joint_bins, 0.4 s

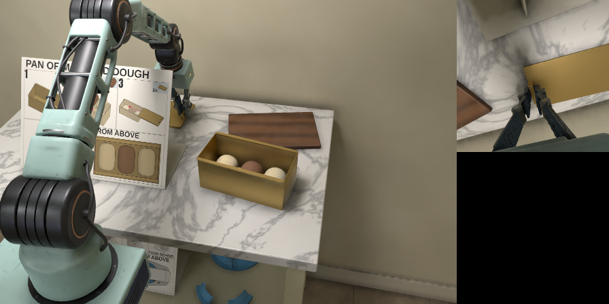R joints -5 57 -3 69 0 40 8, 722 38 915, 25 -2 -97, 6 100 0, 11. Torso joints 416. Base. Camera -364 -389 1684, 75 20 -63, 23 -97 -3

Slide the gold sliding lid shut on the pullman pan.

133 119 129 126 128 140 123 1 128 128 128 128
